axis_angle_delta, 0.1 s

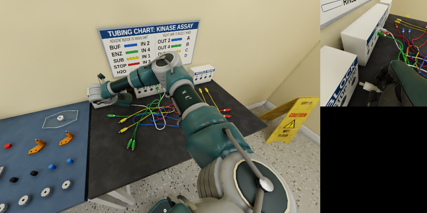R 641 -229 33, 44 -11 -89, -37 -93 -7, 2, tips 17 35 106, 19 57 107, 7 46 62, -10 43 55, -22 42 51. Base. Head -41 46. Camera 115 -56 533, 52 -45 -72, -65 -76 0

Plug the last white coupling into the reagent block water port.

position: 0.0 0.0 0.0; gripper: 0.0; thumb: 0.2 0.9 -0.3; index: 0.1 -0.7 -0.4; middle: 0.0 0.0 0.0; ring: 0.0 0.1 0.0; little: 0.0 0.0 0.0
base: 0.0 0.0 0.0
